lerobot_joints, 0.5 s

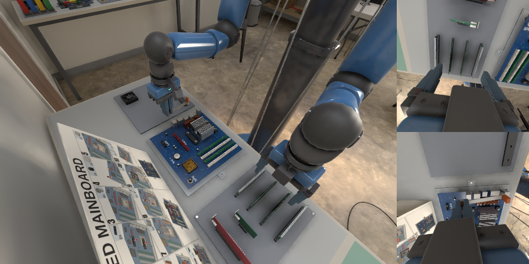R joints -11 8 100 0 -107 94, 472 -141 107, 1 -1 -100, -99 -13 -1, 7. L joints 8 -3 116 0 -113 -8, 399 262 126, 0 0 -100, 0 -100 0, 94. Torso joints 786. Base. Camera 675 271 556, -40 -47 -78, -78 62 3
{"right_j1.pos": -11.1, "right_j2.pos": 7.5, "right_j3.pos": 100.1, "right_j4.pos": -0.5, "right_j5.pos": -107.4, "right_j6.pos": 93.7, "right_grip.pos": 7, "left_j1.pos": 8.2, "left_j2.pos": -3.4, "left_j3.pos": 116.3, "left_j4.pos": 0.0, "left_j5.pos": -112.9, "left_j6.pos": -8.2, "left_grip.pos": 100, "t1.pos": 786.3, "forward.pos": 0.0, "left.pos": 0.0, "turn_left.pos": 0.0}

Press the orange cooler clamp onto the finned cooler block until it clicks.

{"right_j1.pos": -24.5, "right_j2.pos": 7.0, "right_j3.pos": 99.8, "right_j4.pos": 0.2, "right_j5.pos": -106.7, "right_j6.pos": 113.9, "right_grip.pos": 0, "left_j1.pos": 8.2, "left_j2.pos": -3.4, "left_j3.pos": 116.3, "left_j4.pos": 0.0, "left_j5.pos": -112.9, "left_j6.pos": -8.2, "left_grip.pos": 100, "t1.pos": 786.3, "forward.pos": -0.1, "left.pos": 0.0, "turn_left.pos": 0.0}
